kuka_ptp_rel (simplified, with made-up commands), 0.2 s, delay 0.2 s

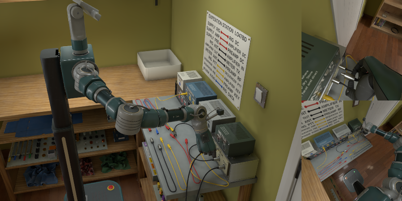R joints 78 68 -91 86 65 -69 125, 584 -431 123, 34 35 -87, -2 -92 -38, 3, tips 18 34 106, 18 59 108, 6 45 63, -10 42 56, -22 41 51. Torso joints 730. Base. Camera 72 -1411 1031, 19 84 -51, 97 -23 -1

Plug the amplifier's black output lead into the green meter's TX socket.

PTP_REL {A1 -0.01, A2 -0.19, A3 0.02, A4 -0.12, A5 -0.03, A6 -0.03, A7 0.06}
GRIP(0.0)
